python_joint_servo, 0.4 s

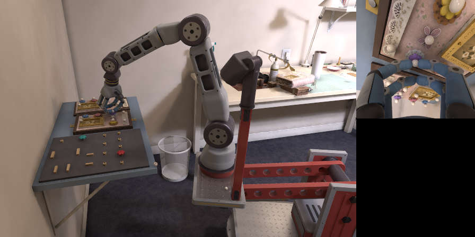R joints 8 11 108 -10 49 -52, 833 -104 853, 20 -16 -97, 65 76 1, 8, tips 19 -12 131, 18 12 131, -18 8 129, -18 -7 129. Torso joints 153. Base. Camera 387 1019 1382, 9 -89 -44, -99 -11 0
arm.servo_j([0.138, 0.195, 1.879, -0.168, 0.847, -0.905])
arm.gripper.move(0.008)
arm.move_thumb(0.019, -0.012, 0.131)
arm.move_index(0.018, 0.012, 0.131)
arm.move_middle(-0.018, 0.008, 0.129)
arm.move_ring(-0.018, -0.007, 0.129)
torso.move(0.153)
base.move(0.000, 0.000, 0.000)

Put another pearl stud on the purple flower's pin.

arm.servo_j([0.140, 0.195, 1.879, -0.169, 0.846, -0.906])
arm.gripper.move(0.011)
arm.move_thumb(0.019, -0.013, 0.131)
arm.move_index(0.018, 0.013, 0.131)
arm.move_middle(-0.018, 0.010, 0.129)
arm.move_ring(-0.018, -0.008, 0.129)
